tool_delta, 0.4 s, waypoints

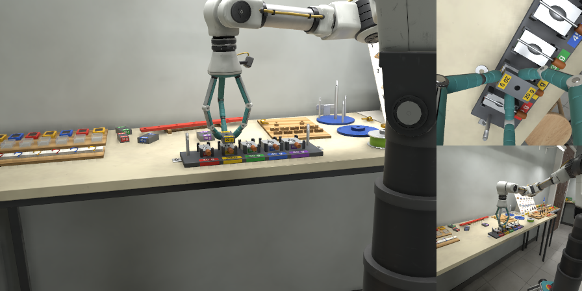R 11 285 1128, 0 100 0, 18 0 -98, 28, tips 0 -18 198, 18 10 199, -19 11 199. Base. Camera 342, -1 27 96, 100 3 0

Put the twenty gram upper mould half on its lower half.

R500501503499500499485t500506498i484495495m516495495 B500500500
